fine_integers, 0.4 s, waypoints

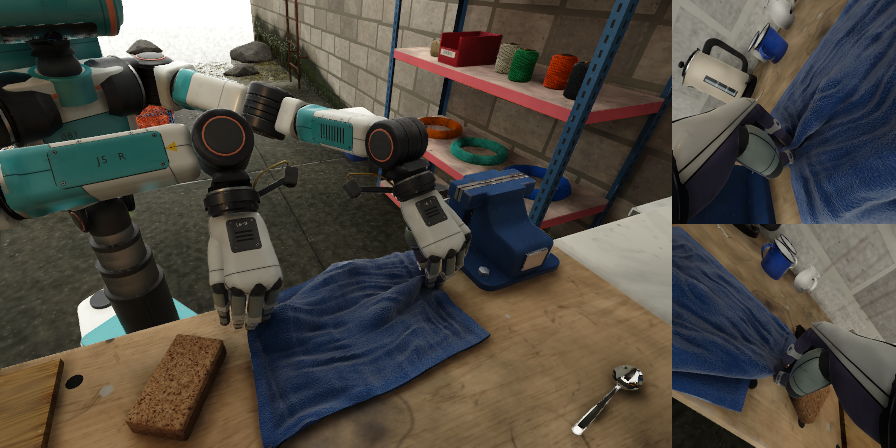R 674 -115 204, -1 -12 -99, 85 -52 6, 0, tips 13 39 122, 21 48 119, 2 51 125, -12 48 119, -28 50 106. L 828 105 177, 17 13 -98, -80 59 -6, 1, tips 14 -36 121, 22 -52 120, 4 -51 124, -13 -48 119, -28 -50 106. Camera 915 -318 566, -44 69 -58, 84 55 2
67358,-11499,20358,26547,14807,-1010,0,1296,3927,12242,2136,4793,11891,206,5090,12455,-1248,4755,11931,-2818,4997,10619,82788,10476,17738,-13291,26128,573,65,1406,-3569,12141,2153,-5194,12025,396,-5075,12438,-1268,-4780,11920,-2773,-4997,10603

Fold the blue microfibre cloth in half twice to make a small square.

66820,-10801,22275,26495,14871,-999,0,2116,7846,9745,1865,2949,10912,567,3653,11705,-1242,4854,11943,-2810,4993,10621,82210,10999,21226,-13263,26058,602,0,2086,-7305,9928,1893,-3052,10915,590,-3609,11612,-1268,-4773,11919,-2754,-5039,10607
